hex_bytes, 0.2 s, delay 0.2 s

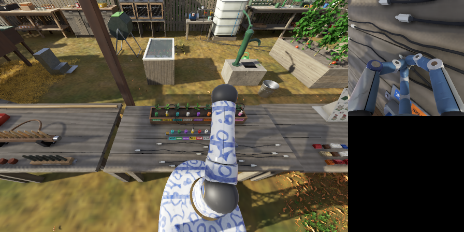R 421 807 345, 62 76 -21, -72 65 24, 3, tips 0 -6 140, 11 1 143, -11 2 144. Base. Head 0 51. Camera 826, 0 78 63, 100 0 0

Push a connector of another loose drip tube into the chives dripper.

7FF807820800800800CBB8007EF8008168278077EA820808800800800800800
